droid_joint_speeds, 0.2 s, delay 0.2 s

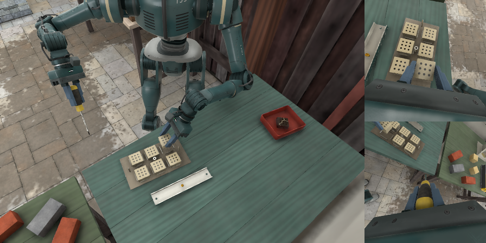R joints 18 68 -9 127 70 -74 145, 448 -294 209, 55 26 -79, 82 -33 46, 27. L joints 33 21 -40 101 -133 75 -14, 498 28 69, 31 -52 -80, -86 -51 0, 46. Torso joints 424. Base. Camera 964 131 837, -59 -5 -81, -8 100 0

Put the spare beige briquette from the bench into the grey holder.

[0.01, 0.00, 0.00, 0.00, 0.00, 0.00, 0.01, 1.00, 0.00, 0.00, 0.00, 0.00, 0.00, -0.01, 0.00, 0.63, 0.000, 0.000, 0.000, 0.00]
